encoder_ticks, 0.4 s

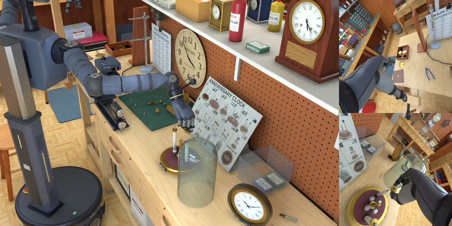R joints 92 127 -92 79 52 -78 76, 40 -845 214, -1 -1 -100, -50 -87 1, 7, tips 15 33 124, 15 64 125, 7 45 63, -10 42 56, -22 42 51. L joints 109 43 -71 102 78 -98 56, 540 175 457, 0 0 -100, -100 0 0, 96, tips 15 12 123, 21 -106 124, 4 -106 125, -13 -107 122, -28 -104 102. Torso joints 719. Base. Camera -1114 -1381 1111, 74 40 -54, 48 -88 0
3095,3491,1000,2944,2644,1156,2910,7,15,33,124,15,64,125,7,45,63,-10,42,56,-22,42,51,3283,2534,1235,3207,2934,931,2686,96,15,12,123,21,-106,124,4,-106,125,-13,-107,122,-28,-104,102,719,0,0,2048

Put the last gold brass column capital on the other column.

3122,3494,958,2938,2628,1183,2920,0,15,44,121,17,52,121,7,45,63,-11,42,56,-21,42,50,3284,2534,1235,3206,2935,930,2685,96,15,12,123,21,-106,124,4,-106,125,-13,-107,122,-28,-104,102,718,0,0,2048
